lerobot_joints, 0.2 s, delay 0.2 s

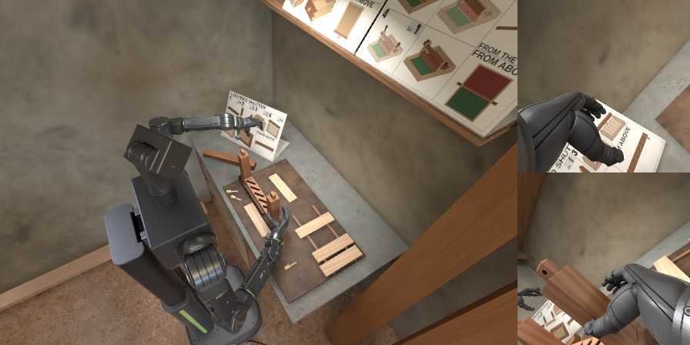R joints -5 16 -32 93 -43 17 143, 433 33 178, 13 99 1, 99 -13 2, 62, tips 12 2 104, 18 76 106, 3 76 105, -11 77 102, -23 75 92. L joints 10 75 -19 106 38 -40 35, 541 442 289, 30 14 -94, -95 3 -30, 61, tips 12 -2 104, 17 -76 106, 4 -76 105, -11 -77 102, -23 -76 91. Torso joints 878. Base. Camera 114 -533 1278, 25 57 -78, 88 -46 -5
{"right_j1.pos": -4.5, "right_j2.pos": 15.6, "right_j3.pos": -32.3, "right_j4.pos": 93.3, "right_j5.pos": -43.3, "right_j6.pos": 16.7, "right_j7.pos": 142.8, "right_grip.pos": 77, "right_thumb_x.pos": 12.3, "right_thumb_y.pos": 1.9, "right_thumb_z.pos": 104.4, "right_index_x.pos": 18.0, "right_index_y.pos": 76.4, "right_index_z.pos": 105.6, "right_middle_x.pos": 3.2, "right_middle_y.pos": 76.2, "right_middle_z.pos": 105.4, "right_ring_x.pos": -10.6, "right_ring_y.pos": 76.8, "right_ring_z.pos": 102.5, "right_little_x.pos": -22.5, "right_little_y.pos": 74.8, "right_little_z.pos": 91.7, "left_j1.pos": 10.0, "left_j2.pos": 75.5, "left_j3.pos": -18.9, "left_j4.pos": 106.3, "left_j5.pos": 37.7, "left_j6.pos": -40.1, "left_j7.pos": 35.4, "left_grip.pos": 76, "left_thumb_x.pos": 12.4, "left_thumb_y.pos": -2.0, "left_thumb_z.pos": 104.4, "left_index_x.pos": 17.3, "left_index_y.pos": -75.7, "left_index_z.pos": 105.5, "left_middle_x.pos": 3.7, "left_middle_y.pos": -76.3, "left_middle_z.pos": 105.4, "left_ring_x.pos": -10.5, "left_ring_y.pos": -76.6, "left_ring_z.pos": 101.9, "left_little_x.pos": -22.8, "left_little_y.pos": -76.1, "left_little_z.pos": 91.3, "t1.pos": 877.6, "forward.pos": 0.0, "left.pos": 0.0, "turn_left.pos": 0.0}

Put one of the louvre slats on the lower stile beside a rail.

{"right_j1.pos": -5.5, "right_j2.pos": 19.7, "right_j3.pos": -30.5, "right_j4.pos": 95.4, "right_j5.pos": -41.2, "right_j6.pos": 18.2, "right_j7.pos": 143.8, "right_grip.pos": 76, "right_thumb_x.pos": 12.4, "right_thumb_y.pos": 1.5, "right_thumb_z.pos": 104.2, "right_index_x.pos": 18.0, "right_index_y.pos": 76.8, "right_index_z.pos": 105.6, "right_middle_x.pos": 3.2, "right_middle_y.pos": 76.8, "right_middle_z.pos": 105.3, "right_ring_x.pos": -10.6, "right_ring_y.pos": 77.3, "right_ring_z.pos": 102.4, "right_little_x.pos": -23.4, "right_little_y.pos": 77.5, "right_little_z.pos": 90.2, "left_j1.pos": 10.0, "left_j2.pos": 75.5, "left_j3.pos": -18.9, "left_j4.pos": 106.2, "left_j5.pos": 37.8, "left_j6.pos": -39.9, "left_j7.pos": 35.3, "left_grip.pos": 77, "left_thumb_x.pos": 12.5, "left_thumb_y.pos": -2.3, "left_thumb_z.pos": 104.4, "left_index_x.pos": 17.2, "left_index_y.pos": -75.7, "left_index_z.pos": 105.5, "left_middle_x.pos": 3.7, "left_middle_y.pos": -76.5, "left_middle_z.pos": 105.4, "left_ring_x.pos": -10.5, "left_ring_y.pos": -76.8, "left_ring_z.pos": 101.9, "left_little_x.pos": -22.9, "left_little_y.pos": -77.4, "left_little_z.pos": 90.2, "t1.pos": 877.6, "forward.pos": 0.0, "left.pos": 0.2, "turn_left.pos": 0.0}
